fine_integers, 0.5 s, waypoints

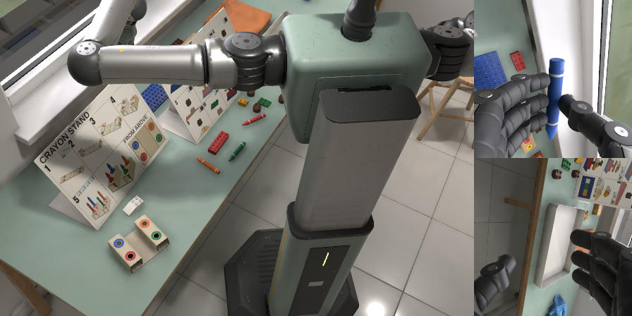R 459 -302 262, 34 69 -64, 14 64 76, 56, tips 0 -48 145, 23 26 146, 0 26 147, -23 27 147. L 484 595 340, 44 37 -82, 64 51 57, 8, tips 0 14 145, 23 -12 147, 0 -12 147, -23 -12 147. Base. Camera -764 365 1336, 60 -9 -79, -10 -99 3
45933,-30185,26233,3889,26062,11681,5617,0,-4782,14507,2303,2575,14635,0,2605,14669,-2303,2660,14686,48443,59527,34012,12037,25087,8034,822,0,1410,14489,2303,-1203,14650,0,-1182,14684,-2303,-1166,14669,0,0,0

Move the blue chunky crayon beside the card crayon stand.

45801,-30079,26321,3884,26055,11675,5602,0,-4779,14503,2303,2585,14583,0,2645,14687,-2303,2635,14705,48312,59614,34029,12031,25060,8027,0,0,638,14145,2303,-853,14522,0,-760,14507,-2303,-765,14535,-6375,-2111,2628
